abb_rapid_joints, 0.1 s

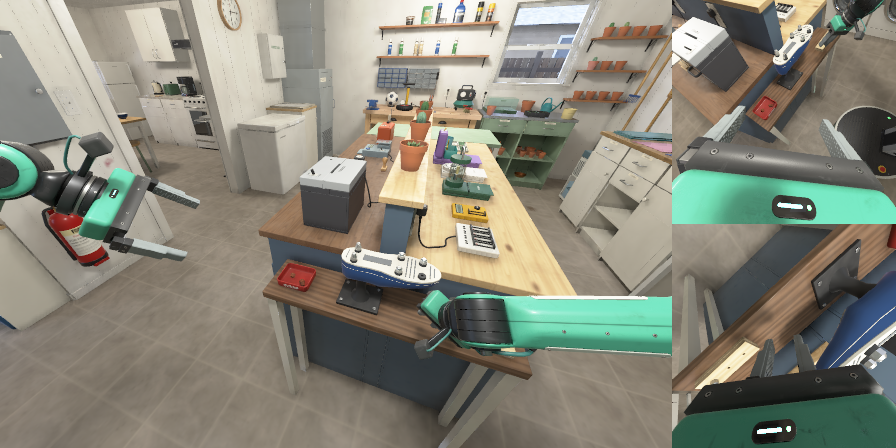R joints 93 51 -110 133 -139 69 -46, 520 -174 110, 58 10 -81, 48 76 44, 29. L joints 35 85 -8 124 118 -67 137, 470 324 373, 41 -64 -65, -91 -26 -32, 110. Torso joints 588. Base. Camera 142 11 619, 83 9 -55, 11 -99 0
T_ROB_R: MoveAbsJ [93.1,50.8,-110.5,133.4,-138.7,69.1,-45.9], vmax, fine, tool0;
T_ROB_R: g_MoveTo 29.3;
T_ROB_L: MoveAbsJ [35.4,85.3,-8.1,123.8,118.2,-67.5,136.8], vmax, fine, tool0;
T_ROB_L: g_MoveTo 110.0;
Set_torso [588.1];
Set_base [0.0,0.0,0.0];

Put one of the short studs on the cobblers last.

T_ROB_R: MoveAbsJ [98.5,57.5,-116.5,131.9,-132.2,67.0,-67.4], vmax, fine, tool0;
T_ROB_L: MoveAbsJ [35.1,85.4,-8.0,123.8,118.2,-67.3,136.6], vmax, fine, tool0;
Set_torso [589.1];
Set_base [0.1,0.2,0.0];
